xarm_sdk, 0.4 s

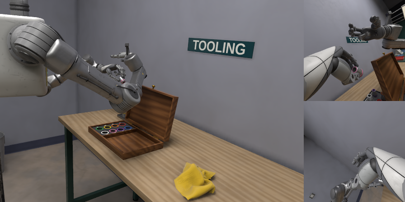R 568 318 409, -46 89 -5, 89 46 4, 57, tips 13 14 134, 26 88 135, 7 88 135, -10 44 71. L 608 356 261, 34 -71 -62, -68 26 -68, 18, tips 16 -35 133, 26 -69 135, 6 -69 135, -11 -46 60. Base. Camera 21 -1076 534, 49 84 -26, 87 -49 7
right.set_servo_cartesian([567.8, 317.6, 408.5, 138.3, -86.5, 159.3])
right.set_gripper_position(470)
right.move_thumb(12.6, 14.1, 134.1)
right.move_index(25.7, 87.6, 135.5)
right.move_middle(6.7, 87.7, 135.2)
right.move_ring(-10.4, 43.7, 71.2)
left.set_servo_cartesian([608.4, 355.9, 260.6, -132.3, -23.1, -134.3])
left.set_gripper_position(146)
left.move_thumb(16.1, -34.8, 133.1)
left.move_index(26.3, -68.7, 134.8)
left.move_middle(6.1, -69.0, 134.7)
left.move_ring(-11.0, -46.5, 60.0)
base.move(0.0, 0.0, 0.0)

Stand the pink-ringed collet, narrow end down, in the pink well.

right.set_servo_cartesian([567.7, 318.2, 408.4, 138.9, -86.5, 158.6])
right.set_gripper_position(471)
right.move_thumb(12.2, 13.9, 134.1)
right.move_index(25.7, 88.0, 135.3)
right.move_middle(6.7, 88.0, 135.2)
right.move_ring(-10.3, 43.6, 71.1)
left.set_servo_cartesian([559.8, 379.2, 343.2, -112.8, -28.9, -142.2])
left.set_gripper_position(25)
left.move_thumb(17.1, -60.9, 123.1)
left.move_index(23.3, -53.8, 129.4)
left.move_middle(6.1, -55.1, 128.5)
left.move_ring(-10.9, -45.9, 60.2)
